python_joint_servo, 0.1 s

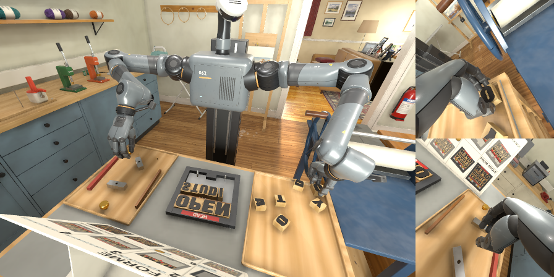R joints 37 93 -47 139 51 -59 66, 505 -232 112, -1 -1 -100, 100 9 -1, 18, tips 17 29 124, 25 64 124, 6 64 124, -13 40 67. L joints 65 95 -84 105 115 -98 -151, 379 459 32, 0 0 -100, 99 16 0, 38, tips 17 -20 124, 26 -74 125, 6 -74 124, -13 -41 64. Torso joints 648. Base. Camera 945 201 538, -80 -23 -55, -29 96 2
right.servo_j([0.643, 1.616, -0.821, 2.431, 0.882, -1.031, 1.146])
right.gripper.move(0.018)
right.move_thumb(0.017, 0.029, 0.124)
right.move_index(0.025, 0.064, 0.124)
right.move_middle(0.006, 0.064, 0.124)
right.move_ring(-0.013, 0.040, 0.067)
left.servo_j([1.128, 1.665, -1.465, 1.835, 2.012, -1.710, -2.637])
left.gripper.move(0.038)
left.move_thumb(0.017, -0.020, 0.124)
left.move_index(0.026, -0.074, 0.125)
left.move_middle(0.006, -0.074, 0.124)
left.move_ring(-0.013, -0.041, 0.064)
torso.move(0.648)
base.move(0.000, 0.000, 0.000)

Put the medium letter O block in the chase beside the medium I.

right.servo_j([0.642, 1.617, -0.820, 2.431, 0.882, -1.031, 1.147])
right.move_thumb(0.017, 0.030, 0.124)
left.servo_j([1.137, 1.676, -1.456, 1.843, 2.019, -1.727, -2.634])
left.gripper.move(0.022)
left.move_thumb(0.018, -0.032, 0.121)
left.move_index(0.025, -0.066, 0.124)
left.move_middle(0.006, -0.067, 0.122)
left.move_ring(-0.013, -0.041, 0.061)
